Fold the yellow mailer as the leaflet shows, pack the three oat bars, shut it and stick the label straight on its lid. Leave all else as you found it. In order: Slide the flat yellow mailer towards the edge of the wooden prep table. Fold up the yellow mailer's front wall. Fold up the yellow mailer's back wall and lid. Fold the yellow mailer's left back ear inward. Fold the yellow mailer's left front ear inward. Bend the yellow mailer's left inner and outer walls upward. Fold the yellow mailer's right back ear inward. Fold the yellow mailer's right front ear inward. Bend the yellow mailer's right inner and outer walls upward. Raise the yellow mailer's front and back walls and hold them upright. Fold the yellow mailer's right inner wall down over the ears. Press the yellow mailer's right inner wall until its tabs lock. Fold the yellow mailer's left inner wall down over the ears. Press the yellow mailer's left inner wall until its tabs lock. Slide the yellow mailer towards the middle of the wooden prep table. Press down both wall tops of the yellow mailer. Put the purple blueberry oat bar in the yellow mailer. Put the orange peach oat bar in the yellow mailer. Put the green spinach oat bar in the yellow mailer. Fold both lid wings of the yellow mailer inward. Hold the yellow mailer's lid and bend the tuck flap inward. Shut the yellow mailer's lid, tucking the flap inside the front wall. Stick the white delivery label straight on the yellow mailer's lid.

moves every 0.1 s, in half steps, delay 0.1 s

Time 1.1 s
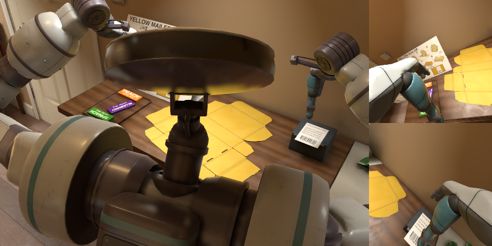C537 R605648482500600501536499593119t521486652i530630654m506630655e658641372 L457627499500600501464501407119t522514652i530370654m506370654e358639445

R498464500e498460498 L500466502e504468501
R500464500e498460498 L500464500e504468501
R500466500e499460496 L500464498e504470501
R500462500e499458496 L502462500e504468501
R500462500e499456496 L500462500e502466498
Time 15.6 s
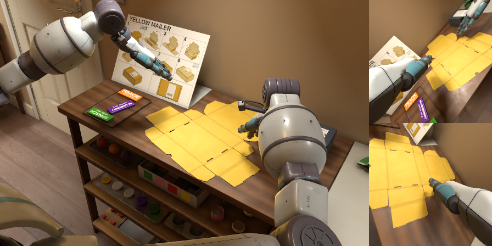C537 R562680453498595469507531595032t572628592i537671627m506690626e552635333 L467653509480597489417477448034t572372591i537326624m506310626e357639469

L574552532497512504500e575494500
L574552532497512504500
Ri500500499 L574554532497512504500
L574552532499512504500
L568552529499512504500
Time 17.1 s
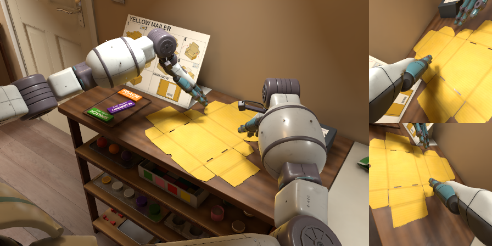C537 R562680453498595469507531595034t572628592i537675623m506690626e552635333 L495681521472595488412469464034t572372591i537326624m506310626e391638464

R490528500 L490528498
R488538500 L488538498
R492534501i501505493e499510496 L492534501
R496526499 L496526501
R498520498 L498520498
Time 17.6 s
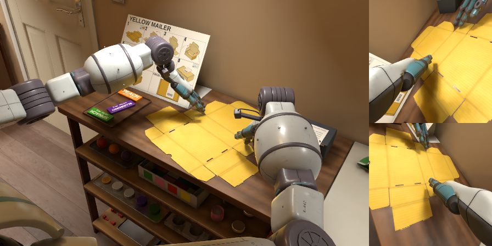C537 R559688453498595469507531595033t572628592i537673625m506690626e551638333 L493689521471595488412469464034t572372591i537326624m506310626e389643463

R500512498 L500510498
R500506500i500499500
Ri500503495m500499501
Lm500501501
Rm500499500
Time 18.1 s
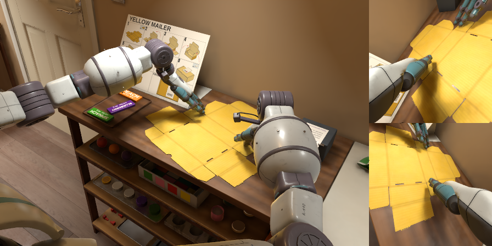C537 R559690453498595469507531595033t572628592i537673625m506690626e551639332 L493690521472595488412470464034t572372591i537326624m506310625e388644463

L500502500
R500502500m500500499 L500504500
R500506500i500499500 L500506500500500502500
R500508500i501503495m500499501 L500508500
L500508500m500501502
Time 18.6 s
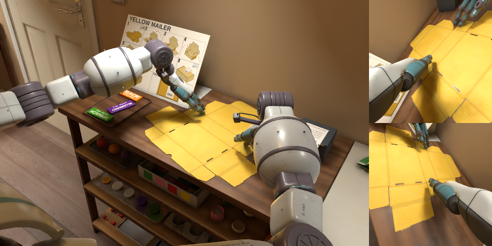C537 R559690452498595469507531595033t572628592i537672626m506690624e551639332 L493690521472595489412470464034t572372591i537326624m506310625e388644463

Ri501506493m500498502
R502504500498498502500m500498503 Lm501502502
Ri500499500
Ri500500499m501498503
R498504500i500500499
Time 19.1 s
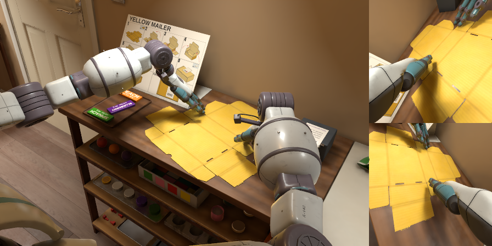C537 R559690452498595470506530595033t572628592i537672626m506690625e551639332 L493690521473596489412471463034t572372591i537326624m506310625e388644463

R496504497i501505493 L496506497
R493504495m501498503 L491504492m500502502
R489504492 L484502487e483498505
R485504490i500504495m502497504 L477502482m501503504
R480504485i500499500m502497503 L465502476
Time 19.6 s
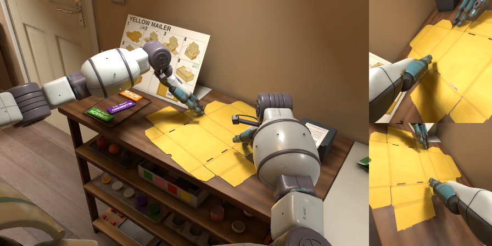C537 R557690451498595470506530595034t572628592i537674624m505691625e551640330 L490690519472595489412470463034t572372591i537326624m506309624e383645463

R477504482i500503495m502497503 L460502469m501503504
R477504482 L457502467m501504505
R476504484m502497504 L457502465
R476504484m502497504 L457504465m500504504
R474504484m502496504 L457504467
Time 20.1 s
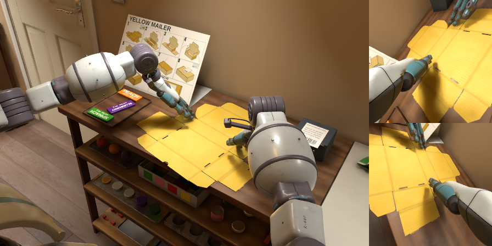C537 R551690447498596470506530595034t572628592i537674624m506690625e552641325 L479690510473596490412471463033t572372591i537326624m507311626e369650463

R475504482m502497503 L457504467m500503503
R475504482i500499500 L457502465
R475504482i500504495m501497503 L457502465
R474504484 L459502465
R474504484e504496490 L461504467e458502497
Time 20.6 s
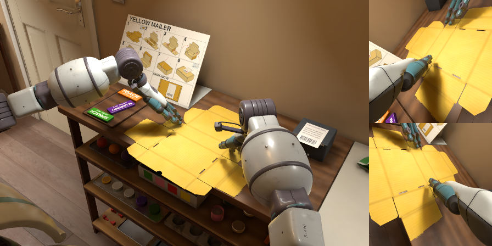C537 R545690443498596470506530595033t572628592i537674624m507689626e552642321 L468690501473596490412471463033t572372591i537326624m506311626e355654462

R476504484 L466504470e462500498
R484504485i500499500 L475504478
R490504488 L486504486m501502502
Rm501497504
Ri501506493
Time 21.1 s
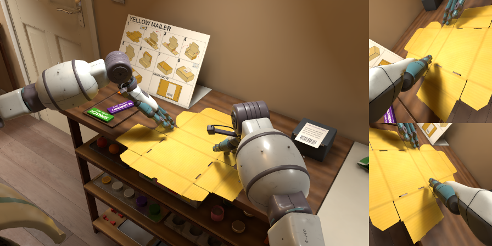C537 R541690440498595470506530595032t572628592i536671627m506689626e553642319 L463690496472596489412470463033t572372591i537326624m506311626e348654461

Ri501507491 Lm501502503
Ri501506492m501497503
R498500498i500500499 L498498500
R500486500 L498486500
R498472502i500499500 L498474500m501502502
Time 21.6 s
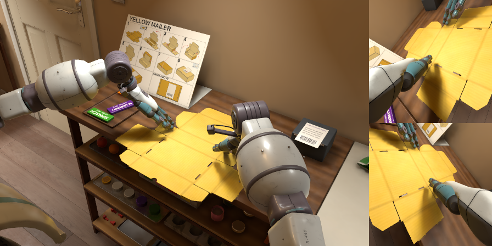C537 R541689440498595470506530595031t572628592i537672626m507688628e553642319 L462689496472595489412470463033t572372591i537326624m507312627e348654461

R493466503497502504500i501506493m499500500 L497468493500500500500m500501500
R480466509496506510500m499502498 L487476478501502494500m500498498
R456472523492510523500m499503497 L470500447502504486500m499498497
R435478536488516535500i500500499 L456520422505506479500
R426480543486518538500i500500499 L448532410508508475500
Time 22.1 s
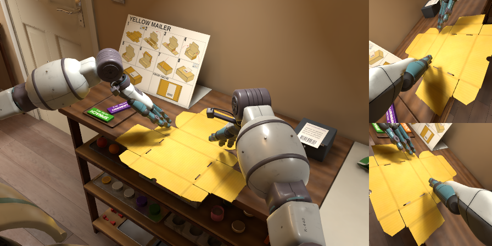C537 R532681444481592466508536593034t572628592i537675623m506689626e551641327 L457686486480598492409479465033t572372591i537326624m506311626e336656458

R424480544485520540500i500499500e474512559 L448530407506508475500
R428480543487520541500i501505494 L451532403506508475500
R432482542487520541500 L455532404506508473500e383502445
R434482544487520541500 L454534406506508473500
R434484546487520541500 L456534410506508475500
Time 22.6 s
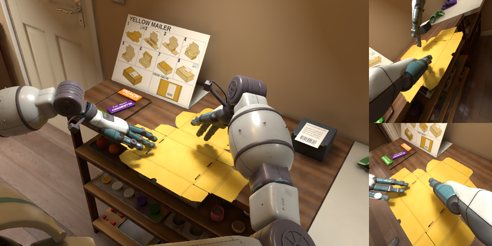C537 R511675456443573463507550586034t572628592i537675623m506690626e544646342 L446695461504600501404504472033t572372591i537326624m506311625e305659444

R438488543488520539500i500499500 L458534408506508475500
R450494536489518533500 L460532408506508475500
R468508523493512521500 L466536411506508475500
R482522509496506512500i500506493 L474542423505508479500
R492528499 L487558441505506485500
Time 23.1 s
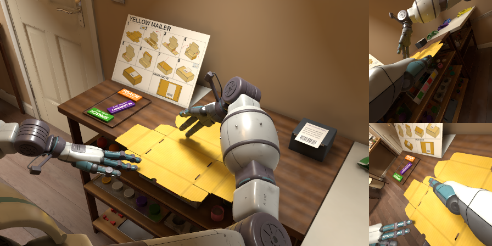C537 R498674464422553466504559581032t572628592i537671627m506690626e536652348 L437704438527596506406528480033t572372591i537326624m506311625e283656428

R499526494 L502566464502502488500
R499524492i500499500 L517564484501500492500
R499520494i500499500m496500500 L528552504501500496500
R498516498496498501500 L541530525
Ri501506493 L547508536
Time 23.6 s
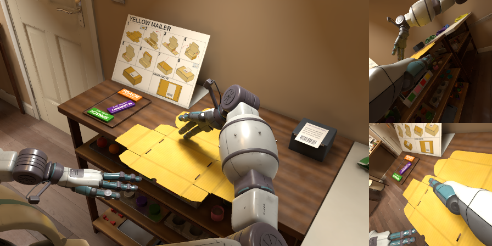C537 R498677463423555469506555583032t572628592i537671627m512690626e537655345 L442717435533594507408534481033t572372591i537326624m506311625e286667420

Rm493500500 L543486535
Rm492500500 L534466528
Ri500499500m491501499 L521438522
Ri500499500 L513418518m500499500
Rm490500499 L513412520
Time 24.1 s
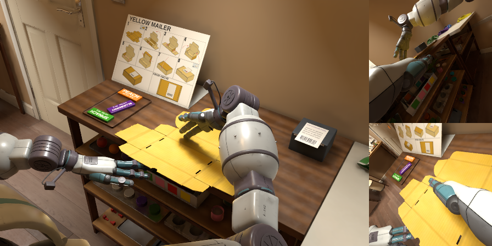C537 R498677463423555469506555583032t572628592i537671627m511689626e537655345 L450705442533594507408534481033t572372591i537326624m506311626e293667428

Ri501506493m489500499 L518416525
Rm488500500 L523420532
Rm487499501 L528424541
Rm487499501 L535430548
Ri500499500m486500500 L540436555
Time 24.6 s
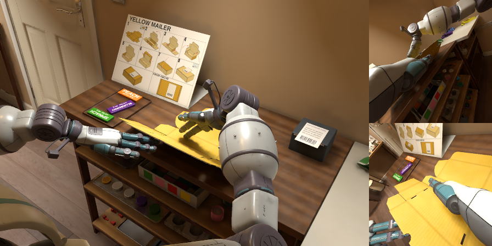C537 R498677463423556469505554584034t572628592i537675623m509689626e537655345 L456684451533594507408533481033t572372591i537326624m507312628e302662439

L543446560
Rm486500499 L544454564m499497497
R502514500i501506493m487499500 L543464562m499497496
Rm486499500 L538474553m499499498
Rm486500498 L523488530
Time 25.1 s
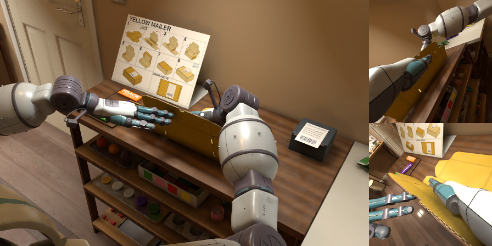C537 R498677463423556469505554584034t572628592i537674624m507691624e537655345 L467672465533594507408534481032t572372591i537326624m508313629e315660448

Ri500500499m487498500 L508498511m497496494
Ri500500499m488497502 Lm497494493
Ri500499500 L495508493m496493491
Ri500505494m489497503 L477520468m496492491e466498482
Rm489496504 L460538445m496494493e444500469
